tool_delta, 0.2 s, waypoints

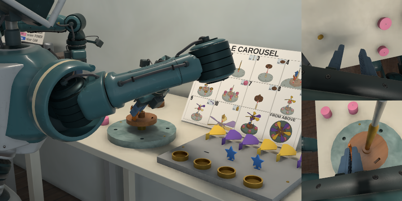R -53 423 1274, -48 75 46, 68 -1 73, 4. L -261 381 1489, 0 100 0, 30 0 -95, 34. Base. Camera 496, 0 29 96, 100 1 0

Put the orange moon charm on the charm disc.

R498500501500494500496 B500500500
